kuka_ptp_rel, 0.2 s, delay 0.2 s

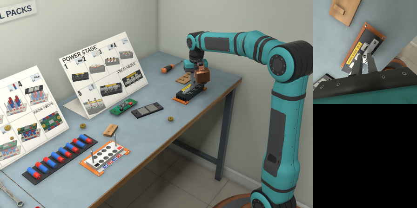R joints -19 3 105 0 72 -160, 642 204 62, 0 0 -100, 0 -100 0, 15. Camera -718 566 850, 83 -10 -55, -13 -99 -1

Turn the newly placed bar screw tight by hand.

GRIP(0.0)
